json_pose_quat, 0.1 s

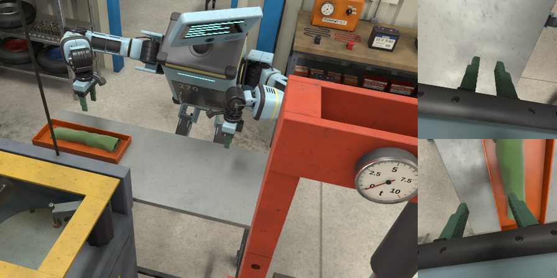R 423 -382 156, 0 0 -100, 100 4 0, 66. L 424 210 124, 0 -1 -100, -100 1 0, 26. Base. Camera 1513 352 1072, -74 -15 -65, -26 96 8
{"right": {"position": [0.423, -0.382, 0.156], "rotation": [0.003, -0.694, -0.720, 0.000], "gripper": 0.066}, "left": {"position": [0.424, 0.210, 0.124], "rotation": [0.003, 0.704, -0.710, 0.002], "gripper": 0.026}, "base": [0.000, 0.000, 0.000]}

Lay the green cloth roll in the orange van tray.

{"done": true}
